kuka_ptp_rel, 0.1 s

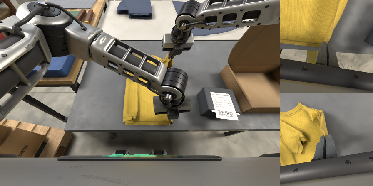R joints 101 31 -117 91 -98 62 63, 544 -151 110, 31 -3 -95, 0 -100 3, 4. L joints 86 -3 -108 106 -104 63 113, 267 -122 52, 0 -21 -98, 0 -98 21, 2. Torso joints 410. Base. Head 0 58. Camera 109 0 469, 53 0 -85, 0 -100 0

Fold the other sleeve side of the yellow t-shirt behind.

R: PTP_REL {A1 0.02, A2 -2.20, A3 0.51, A4 -0.45, A5 -0.39, A6 0.74, A7 1.85}
R: GRIP(5.4)
L: PTP_REL {A1 -0.11, A2 1.95, A3 -0.06, A4 1.83, A5 -1.03, A6 -1.02, A7 0.16}
L: GRIP(0.0)
